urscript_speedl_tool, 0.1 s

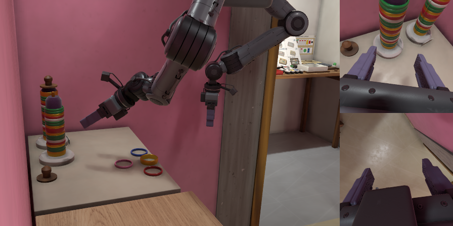R 185 480 1513, 0 100 0, 16 0 99, 94. L -237 373 1146, -79 58 19, 23 0 97, 72. Base. Camera 519, 1 29 96, 100 -3 0

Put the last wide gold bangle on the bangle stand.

speedl(in_tool([0.000, 0.000, 0.000, 0.00, 0.00, 0.00]), a=5) # right
rq_move(0) # right
speedl(in_tool([-0.185, 0.057, -0.109, -0.23, 0.08, 0.17]), a=5) # left
rq_move(60) # left
set_base([0.000, 0.000, 0.00])
